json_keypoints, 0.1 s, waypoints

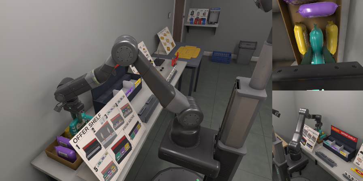R 627 187 141, 0 -1 -100, 100 -1 0, 28. Base. Camera 4 684 784, 37 -75 -54, -91 -42 -4
{"arm": {"points": [627.1, 188.1, 260.6, 603.0, 187.8, 140.6, 651.4, 187.1, 140.6]}, "base": [0.0, 0.0, 0.000]}

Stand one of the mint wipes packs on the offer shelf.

{"arm": {"points": [625.1, 171.2, 335.8, 602.4, 172.0, 215.8, 647.9, 171.4, 215.8]}, "base": [0.8, 0.5, -0.001]}
